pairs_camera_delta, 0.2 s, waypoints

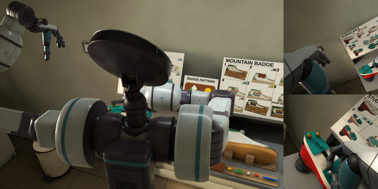R -60 122 1638, 11 82 56, -7 -55 83, 0, tips 12 45 133, 37 68 134, 9 56 92. L -421 -213 1353, 10 82 56, -24 56 -79, 119, tips 21 14 152, 30 -130 154, 6 -130 154. Base. Camera 1216, -10 -82 -56

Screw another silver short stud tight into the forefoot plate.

R: position x=+0 y=+0 z=+0 thumb thumb_x=+5 thumb_y=+6 thumb_z=-1 index index_x=-4 index_y=-5 index_z=-2 middle middle_x=+0 middle_y=+0 middle_z=+0 | L: position x=+0 y=+0 z=+0 | base forward=+0 left=+0 turn_left=+0.0
